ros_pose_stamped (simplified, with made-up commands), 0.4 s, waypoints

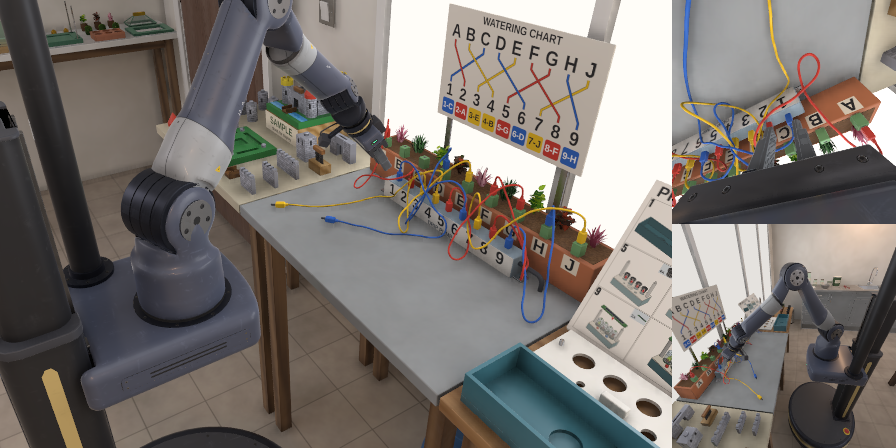R 627 180 938, 56 -3 -83, 15 99 7, 26. Base. Camera -159 -787 1532, 48 70 -53, 83 -55 1
pose: {position: {x: 0.6270, y: 0.1803, z: 0.9384}, orientation: {x: 0.084, y: 0.953, z: 0.009, w: 0.292}}
gripper: {position: 0.0258}
base: {forward: 0.0000, left: 0.0000, turn_left: 0.000}

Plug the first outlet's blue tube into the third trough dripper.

pose: {position: {x: 0.5813, y: 0.1703, z: 0.9567}, orientation: {x: 0.188, y: 0.974, z: 0.059, w: 0.108}}
